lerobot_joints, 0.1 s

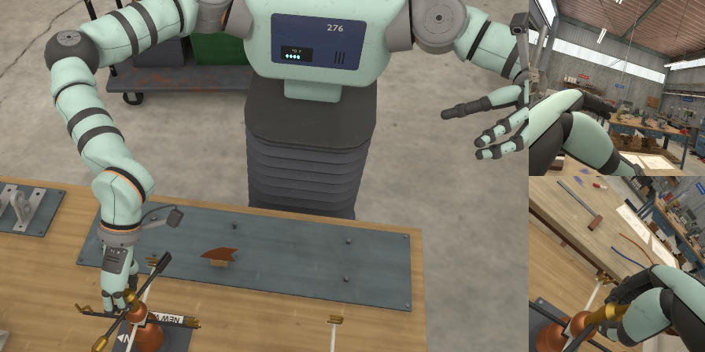R joints 87 61 -81 84 85 -70 79, 631 -255 219, -1 0 -100, 99 -14 -1, 17, tips 12 25 104, 20 54 105, 5 56 105. L joints 54 77 -10 115 87 -43 93, 506 196 565, 34 -89 -29, -88 -20 -42, 81, tips 13 10 103, 18 -89 104, 3 -89 105. Torso joints 283. Base. Camera 943 23 997, -61 -9 -79, -15 99 0
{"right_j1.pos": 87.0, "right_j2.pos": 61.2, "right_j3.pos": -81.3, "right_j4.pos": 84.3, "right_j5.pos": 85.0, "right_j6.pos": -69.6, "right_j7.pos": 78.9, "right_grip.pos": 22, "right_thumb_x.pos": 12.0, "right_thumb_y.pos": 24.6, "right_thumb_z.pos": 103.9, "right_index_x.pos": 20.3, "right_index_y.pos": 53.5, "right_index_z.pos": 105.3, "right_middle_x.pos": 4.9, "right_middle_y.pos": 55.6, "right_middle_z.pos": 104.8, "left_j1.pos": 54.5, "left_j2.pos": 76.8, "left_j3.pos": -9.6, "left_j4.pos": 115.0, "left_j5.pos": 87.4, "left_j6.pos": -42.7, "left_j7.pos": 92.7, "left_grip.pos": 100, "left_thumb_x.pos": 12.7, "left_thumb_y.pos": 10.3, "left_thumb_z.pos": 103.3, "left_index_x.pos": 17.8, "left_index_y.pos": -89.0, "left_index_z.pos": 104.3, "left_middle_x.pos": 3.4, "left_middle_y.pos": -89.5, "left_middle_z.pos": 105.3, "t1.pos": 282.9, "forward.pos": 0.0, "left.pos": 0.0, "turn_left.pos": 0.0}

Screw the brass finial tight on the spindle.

{"right_j1.pos": 91.8, "right_j2.pos": 55.0, "right_j3.pos": -86.4, "right_j4.pos": 80.9, "right_j5.pos": 88.5, "right_j6.pos": -88.7, "right_j7.pos": 113.0, "right_grip.pos": 3, "right_thumb_x.pos": 14.4, "right_thumb_y.pos": 38.6, "right_thumb_z.pos": 99.4, "right_index_x.pos": 19.0, "right_index_y.pos": 45.9, "right_index_z.pos": 102.7, "right_middle_x.pos": 4.7, "right_middle_y.pos": 47.7, "right_middle_z.pos": 102.0, "left_j1.pos": 54.5, "left_j2.pos": 76.9, "left_j3.pos": -9.5, "left_j4.pos": 115.1, "left_j5.pos": 87.3, "left_j6.pos": -42.7, "left_j7.pos": 92.8, "left_grip.pos": 100, "left_thumb_x.pos": 12.7, "left_thumb_y.pos": 10.2, "left_thumb_z.pos": 103.3, "left_index_x.pos": 17.8, "left_index_y.pos": -89.0, "left_index_z.pos": 104.3, "left_middle_x.pos": 3.4, "left_middle_y.pos": -89.4, "left_middle_z.pos": 105.3, "t1.pos": 282.9, "forward.pos": -0.1, "left.pos": 0.0, "turn_left.pos": 0.0}
